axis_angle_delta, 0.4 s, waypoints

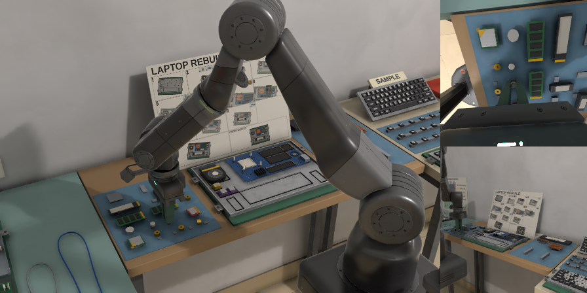R 442 319 23, 0 -1 -100, 100 1 0, 11. Base. Camera -507 653 835, 76 -38 -52, -45 -89 -1

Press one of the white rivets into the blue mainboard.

position: 0.6 -2.7 2.4; gripper: 0.0
base: 0.0 0.0 0.0
